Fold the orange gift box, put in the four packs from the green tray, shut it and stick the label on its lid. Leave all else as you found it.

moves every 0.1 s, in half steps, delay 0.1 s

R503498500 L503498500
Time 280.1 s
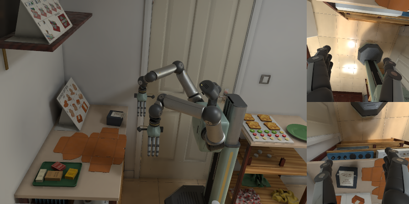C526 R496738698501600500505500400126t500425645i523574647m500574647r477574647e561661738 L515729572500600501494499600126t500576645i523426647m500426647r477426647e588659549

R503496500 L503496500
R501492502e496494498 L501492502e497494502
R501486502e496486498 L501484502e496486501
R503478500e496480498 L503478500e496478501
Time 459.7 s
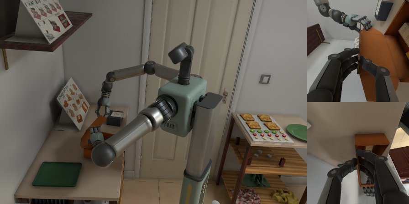C526 R427739660490586451598500481000t500492645i523506646m500507647r477508646e509652696 L425728601468505594511599499000t500510644i523495645m500495646r477495646e461675477

L504480502493500460500
hold
hold
hold
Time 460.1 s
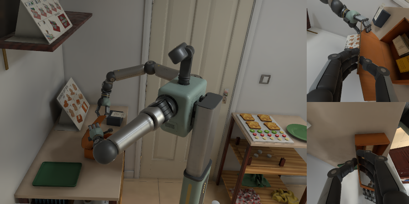C526 R427739660490586451598500481000t500492645i523506646m500507647r477508646e509652696 L425726601468514594529596496000t500510644i523495645m500495646r477495646e463671474

Lt500491496i500507497m500506498r500505499
Lt500499500i500501500m500501500r500500501
L504496502t500501500i500499500m500499500r500499500
hold
Lt500500499i500499499m500499499r500499499
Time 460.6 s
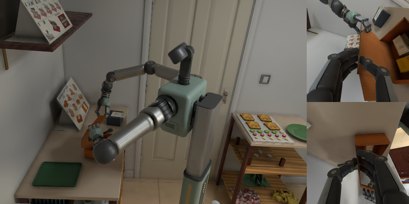C526 R427739660490586451598500481000t500492645i523506646m500507647r477508646e509652696 L425725601469513594529596496001t500512644i523493646m500493646r477493647e463671474

Lt500501499m500499499r500498499
Lt500505500i500495500m500494500r500495500
Lt500508500i500491500m500491500r500492500
Lt500507501i500492501m500492501
Lt500503501i500495501
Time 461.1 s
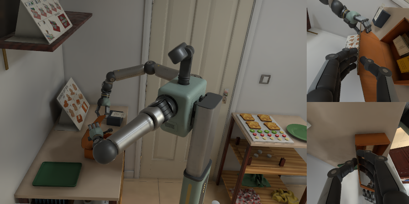C526 R427739660490586450598500481000t500492645i523506646m500507647r477508646e509652696 L425725601469513594529596496011t500516644i523487646m500487646r477488646e463671474

L508500484501500504500t500503501i500496501m500496501r500495501
L515502453502502513500t500505500i500494500m500494500r500493500
L516502435495512526500t500506500i500493500m500493500r500492500
L509502436483526541500r500494500
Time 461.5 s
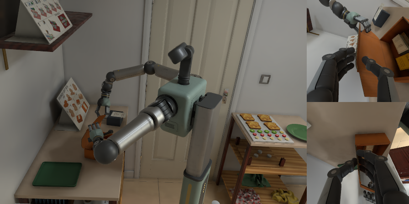C526 R427739660490586450598500481000t500492645i523506646m500507647r477508646e509652696 L427726595470511595522597496022t500521645i523481646m500481647r477482646e467667470

L498500454472536549500
Rt500520489i500486493m500486493 L485498477462542549500
L480498490456544548500
L478498494456542548500
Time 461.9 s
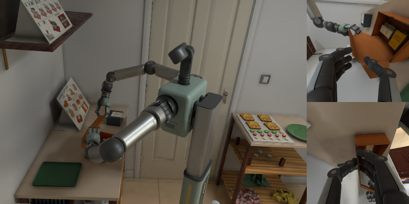C526 R427739660490586451598500481000t500492645i523506646m500507647r477508646e509652696 L425726586490526596484595472030t500525645i523477646m500477647r477477646e470660467

L481496495456542548500
L482496493456542548500
L482496493455542550500
L482498493454542548500
